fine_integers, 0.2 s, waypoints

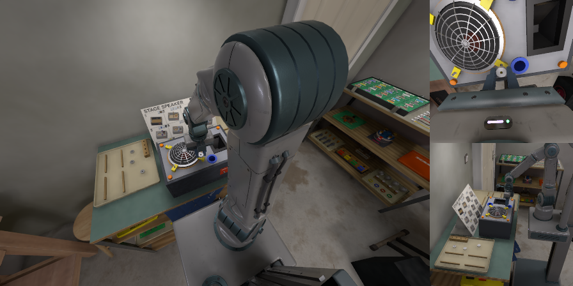R 362 17 1068, 1 0 -100, -12 -99 0, 22. Base. Camera -7 118 1599, 58 -27 -77, -42 -91 0
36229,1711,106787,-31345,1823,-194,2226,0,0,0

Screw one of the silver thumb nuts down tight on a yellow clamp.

36454,1725,106580,-31379,1002,-193,1625,0,-1,-3
